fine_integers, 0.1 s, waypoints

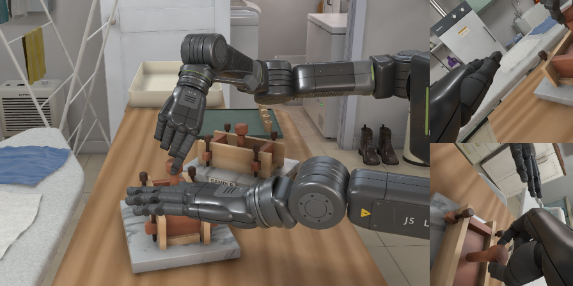R 659 -17 142, 32 -4 -95, 27 96 5, 14, tips 15 26 124, 15 65 125, 6 45 63, -10 43 56, -22 42 51. L 680 196 109, 39 -29 -87, -70 52 -49, 29, tips 55 -104 74, 26 -141 101, 4 -155 100, -17 -145 97, -40 -123 85. Base. Camera 806 837 506, -23 -91 -35, -97 25 0
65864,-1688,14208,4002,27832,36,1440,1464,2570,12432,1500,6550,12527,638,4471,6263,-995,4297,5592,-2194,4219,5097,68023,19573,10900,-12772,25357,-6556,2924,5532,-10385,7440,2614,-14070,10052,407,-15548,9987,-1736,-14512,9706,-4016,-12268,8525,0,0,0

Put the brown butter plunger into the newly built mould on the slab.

65881,-1690,13876,3997,27824,42,56,1529,4271,12007,1760,4873,12026,638,4474,6256,-1006,4315,5576,-2159,4226,5105,68030,19596,10886,-12657,25419,-6558,2908,5532,-10383,7441,2642,-14346,9686,402,-15551,9983,-1731,-14513,9707,-3993,-12234,8581,-13,-33,-1
